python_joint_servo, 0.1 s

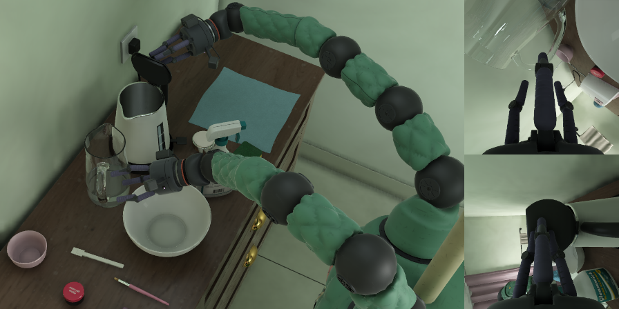R joints 24 60 8 38 67 74 -57, 790 -271 1093, 51 84 -16, 43 -42 -80, 22. L joints -21 33 60 54 -116 57 26, 712 48 976, 83 38 -41, -46 7 -88, 58. Torso joints 256. Camera 185 860 2338, 19 -59 -78, -90 -42 10
right.servo_j([0.426, 1.043, 0.143, 0.658, 1.165, 1.291, -1.000])
right.gripper.move(0.022)
left.servo_j([-0.362, 0.583, 1.041, 0.938, -2.026, 1.001, 0.451])
left.gripper.move(0.058)
torso.move(0.256)

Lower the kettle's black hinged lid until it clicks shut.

right.servo_j([0.425, 1.045, 0.143, 0.657, 1.161, 1.288, -1.001])
right.gripper.move(0.000)
left.servo_j([-0.337, 0.643, 1.076, 0.916, -2.213, 1.071, 0.415])
